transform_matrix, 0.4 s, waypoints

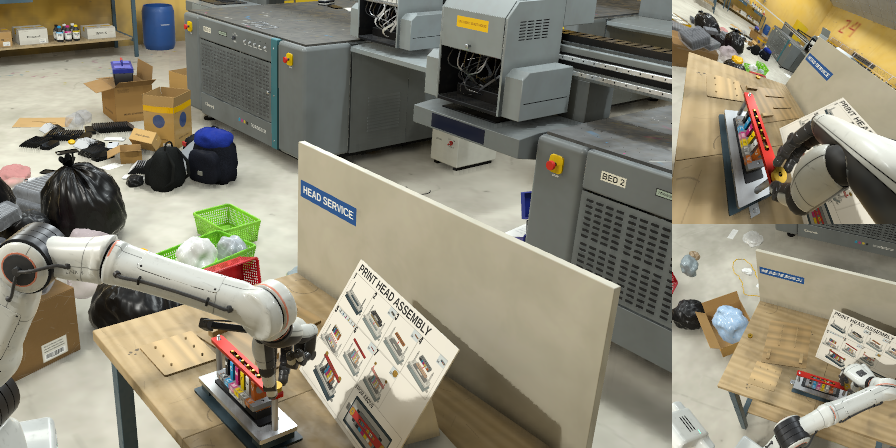R 606 -131 149, 3 7 -100, 50 87 7, 23, tips 21 42 176, 34 85 178, 9 87 178, -14 57 94, -30 55 84. Base. Camera 229 -1426 1055, 33 86 -39, 94 -35 3
matrix: -0.868 0.496 0.031 0.606 0.497 0.865 0.066 -0.131 0.006 0.073 -0.997 0.149; gripper: 0.023; thumb: 0.021 0.042 0.176; index: 0.034 0.085 0.178; middle: 0.009 0.087 0.178; ring: -0.014 0.057 0.094; little: -0.030 0.055 0.084
base: 0.000 0.000 0.000

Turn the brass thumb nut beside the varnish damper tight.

matrix: -0.826 0.563 0.034 0.605 0.564 0.824 0.062 -0.132 0.007 0.071 -0.997 0.148; gripper: 0.004; thumb: 0.023 0.067 0.169; index: 0.032 0.074 0.174; middle: 0.008 0.077 0.173; ring: -0.014 0.057 0.087; little: -0.029 0.057 0.078
